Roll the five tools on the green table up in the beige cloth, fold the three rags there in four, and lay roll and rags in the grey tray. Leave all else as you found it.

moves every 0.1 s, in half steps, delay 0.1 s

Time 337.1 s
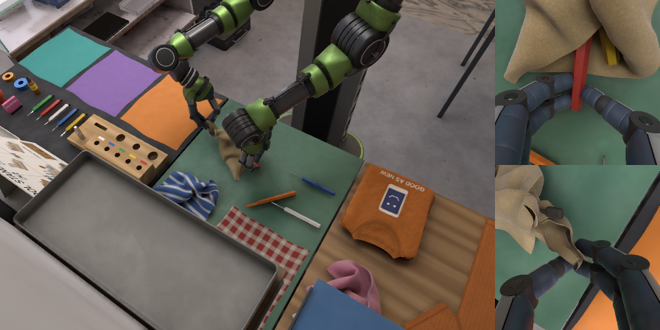C557 R462719428515595473401515498000t500493645i512506648m488502646e501651498 L499728396491600499563506578007t500512644i512488646m488487647e563642424

hold
hold
hold
hold
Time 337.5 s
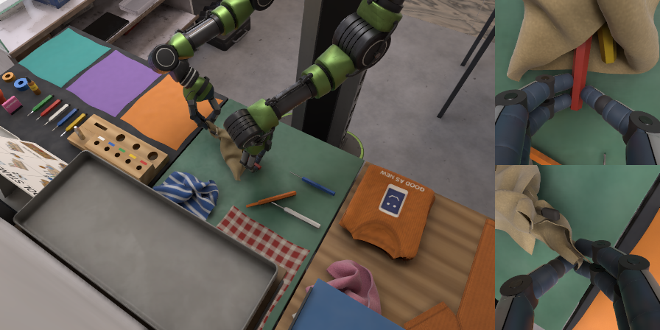C557 R463719428515595473401515498000t500493645i512506648m488502646e501651498 L499728395491600499563507578007t500512644i512488646m488487647e563642424

hold
hold
hold
hold
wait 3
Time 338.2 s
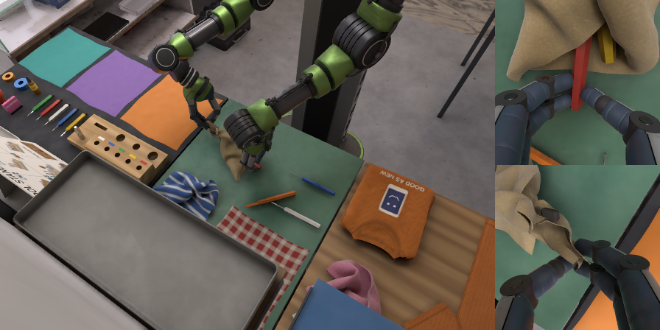C557 R463719428515595473401515498000t500493645i512506648m488502646e501651498 L499728395491600499563507578007t500512644i512488646m488487647e563642424

hold
hold
hold
hold
hold
